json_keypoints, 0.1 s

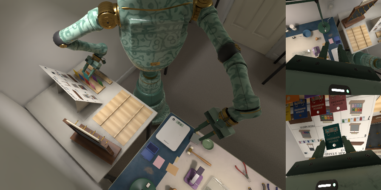R 21 -478 178, 53 -65 -55, 73 68 -10, 55. L 643 98 482, 14 -57 -81, -97 -23 0, 30. Base. Camera 817 -158 1156, -50 6 -87, 12 99 0
{"right": {"points": [-41.9, -400.9, 244.6, -5.9, -503.7, 181.8, 48.4, -453.2, 174.5]}, "left": {"points": [626.3, 166.4, 579.6, 618.5, 92.1, 482.4, 666.8, 103.6, 482.4]}, "base": [0.0, 0.0, 0.000]}

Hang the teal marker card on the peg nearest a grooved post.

{"right": {"points": [5.0, -381.2, 239.0, 43.6, -483.0, 176.8, 95.7, -432.9, 169.5]}, "left": {"points": [626.5, 166.4, 579.6, 618.6, 92.1, 482.6, 666.8, 103.5, 482.6]}}
